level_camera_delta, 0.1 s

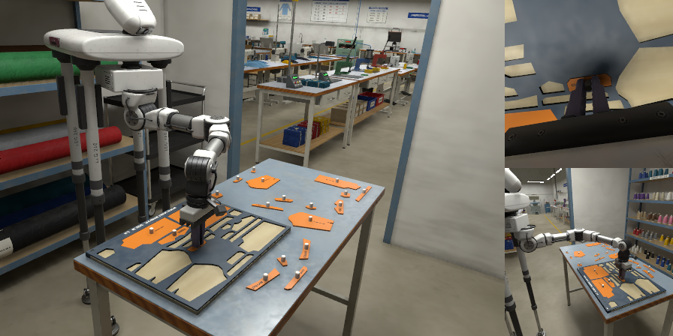R -123 591 951, -1 100 1, -45 0 -89, 11. Base. Camera 622, 2 35 94, 100 -6 0

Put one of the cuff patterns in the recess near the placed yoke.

R500501500500500500523
